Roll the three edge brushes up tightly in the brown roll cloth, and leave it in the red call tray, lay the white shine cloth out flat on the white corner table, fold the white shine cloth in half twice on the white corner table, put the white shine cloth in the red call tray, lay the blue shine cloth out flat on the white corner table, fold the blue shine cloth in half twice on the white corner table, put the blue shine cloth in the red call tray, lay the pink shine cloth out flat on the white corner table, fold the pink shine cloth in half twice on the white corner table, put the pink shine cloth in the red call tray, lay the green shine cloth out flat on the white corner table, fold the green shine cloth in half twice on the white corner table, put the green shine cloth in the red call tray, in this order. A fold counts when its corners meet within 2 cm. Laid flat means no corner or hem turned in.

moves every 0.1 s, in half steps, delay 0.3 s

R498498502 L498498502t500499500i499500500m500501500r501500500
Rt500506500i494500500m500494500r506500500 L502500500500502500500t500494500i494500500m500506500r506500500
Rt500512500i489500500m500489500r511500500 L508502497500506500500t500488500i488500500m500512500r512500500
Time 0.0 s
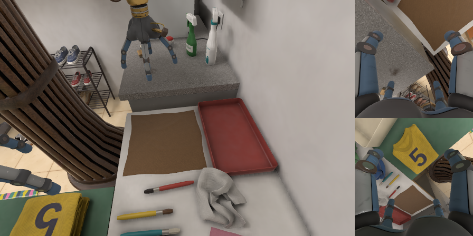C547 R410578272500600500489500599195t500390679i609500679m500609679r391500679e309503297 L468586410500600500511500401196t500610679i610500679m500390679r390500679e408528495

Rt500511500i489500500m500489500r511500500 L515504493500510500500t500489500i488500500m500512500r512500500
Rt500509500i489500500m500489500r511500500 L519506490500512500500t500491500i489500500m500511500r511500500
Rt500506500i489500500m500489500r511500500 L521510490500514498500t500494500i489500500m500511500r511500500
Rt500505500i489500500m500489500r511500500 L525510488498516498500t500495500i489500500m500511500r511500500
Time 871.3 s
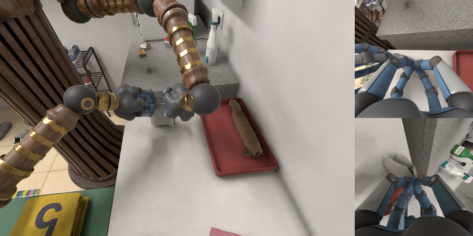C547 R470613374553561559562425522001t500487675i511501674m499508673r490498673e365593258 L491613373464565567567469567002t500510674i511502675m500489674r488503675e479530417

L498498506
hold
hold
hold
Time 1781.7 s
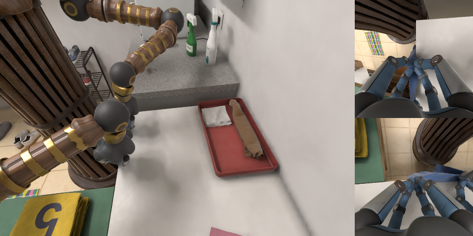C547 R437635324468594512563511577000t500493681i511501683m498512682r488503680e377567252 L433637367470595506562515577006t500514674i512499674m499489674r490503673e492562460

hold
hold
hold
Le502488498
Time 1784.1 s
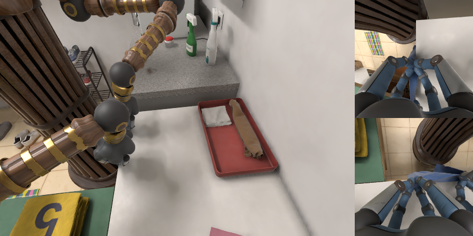C547 R437635324467594512563512577000t500493681i511501683m498512682r488503680e379566252 L433637367470595506562515577006t500514674i512499674m499489674r490503673e493541456

R526504502497502516500e560482523 L529506506497498516500
R528504504497500516500e558478523 L529506506497500516500
R528504504499500514500e562468527 L529506506499500514500
R528502504499500512500e554478526 L527504508499500512500
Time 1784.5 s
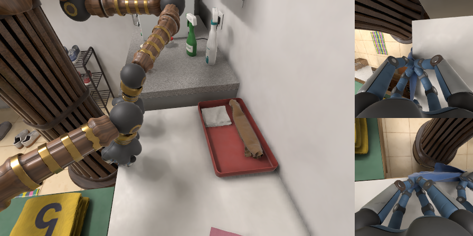C547 R442636324458590511562519576000t500493681i511501683m498512682r488503680e389560256 L438638368461592504560522577006t500514674i512499674m499489674r490503673e494547463

R526502504499500510500 L527502506499500510500
R525500506499500508500 L529502506499500508500e499516508
R526500504498500506500e542484525 L529502506498500506500e498510506
R526502504498500506500e548468528 L529502506500500506500
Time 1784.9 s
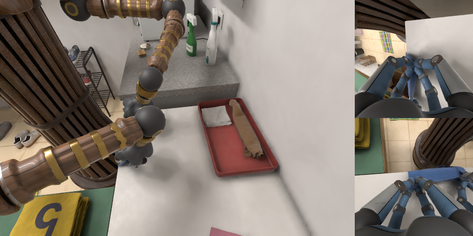C547 R448637325448585511559526576000t500493681i511501683m498512682r488503680e400556261 L445639369451587503557529577006t500514674i512499674m498489674r490503673e493553467

R528500504498500506500e544480529 L529502506500500506500
R528498504498500506500 L529500506498500506500
R528500504498500506500 L529500506498500506500
R529500506498500506500 L529500506500500506500
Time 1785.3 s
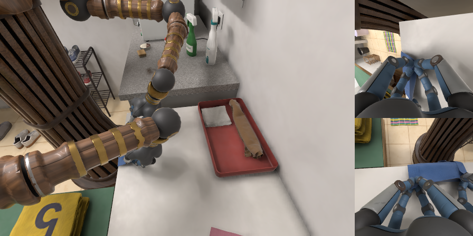C547 R454638325444582510558530576000t500493681i511501683m498512682r488503680e409552266 L451640369446584503555533577006t500514674i512499674m498489674r490503673e493555469

R529500506498500504500 L529500506500500504500
R526500504498500504500e537488531 L529500506500500504500
R526500504e537474531 L528500504
R528498504500498502500e535486531 L529500506500500502500
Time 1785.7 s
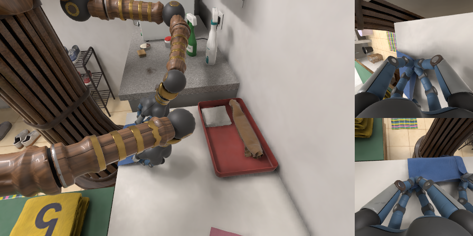C547 R461638326440579510556534576000t500493681i511501683m498512682r488503680e416553272 L458640370442581503554536577006t500514674i512499674m498489674r490503673e493558470

R528500504e530502530 L527500506e500504494
R528500504498500502500 L529500506500500502500e500502494
R528500504 L531500506e499502492
R530500504 L533502505e499506490
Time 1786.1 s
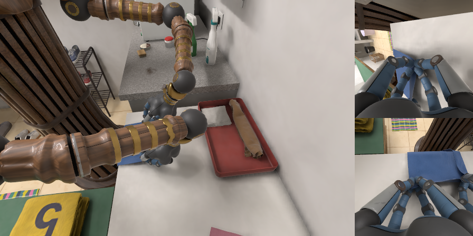C547 R467638327438577510555535576000t500493681i511501683m498512682r488503680e422550278 L464640371440580502553537577006t500514674i512499674m498489674r490503673e493559470

R532498503500500500500 L532500503498500502500e499506490
R532500503498500502500 L531500506
R531500506 L531500506
R531498506 L531500506
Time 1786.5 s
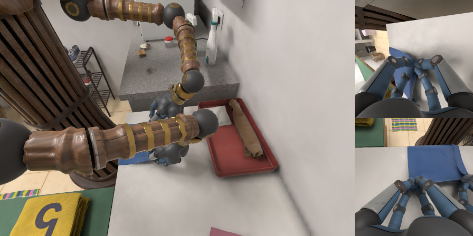C547 R474638327437577509555536576000t500493681i511501683m498512682r488503680e427551283 L472640372439579502552538576006t500514674i512499674m498489674r490503673e493559469

R528498504500500500500 L527500506
R526500504 L524498504
R522500502 L522498504500500502500
R518498503 L520498504
